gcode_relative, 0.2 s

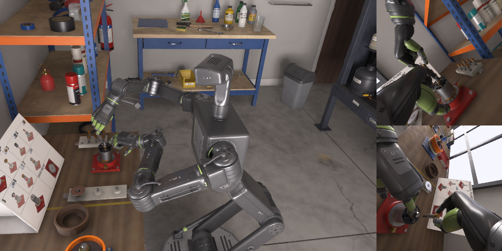R 517 -164 190, 43 -16 -89, 34 94 0, 3, tips 15 35 124, 16 60 125, 6 45 63, -10 42 56, -22 42 51. L 439 -150 101, 52 -24 -82, -74 36 -57, 47, tips 15 -5 124, 15 -89 126, 6 -44 74, -10 -40 66, -21 -39 60. Base. Camera 370 1039 992, -18 -82 -54, -98 17 6

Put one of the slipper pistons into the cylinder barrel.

T1 G91 G1 X-0.4 Y-0.9 Z-14.7 A1.2 B-0.8 C0.0 S0.4
T2 G91 G1 X-0.1 Y-0.4 Z-5.8 A0.0 B0.0 C0.0 S46.9
